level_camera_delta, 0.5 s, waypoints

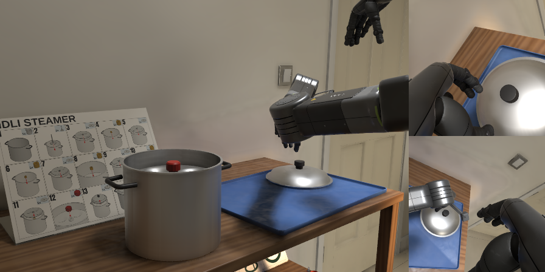R 421 -56 1098, 0 100 0, -33 0 94, 96, tips 15 -12 123, 21 106 124, 4 106 125, -13 107 122, -28 104 102. L 289 272 1300, 0 100 -1, 19 -1 -98, 50, tips 15 -15 124, 24 -79 126, 6 -80 125, -10 -40 66, -21 -39 59. Base. Camera 403, 0 18 98, 100 0 0

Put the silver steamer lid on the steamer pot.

R501500500500500500500t500500500 L528512533501502500501t500500500i500500500m500500500l500500499 B500500500
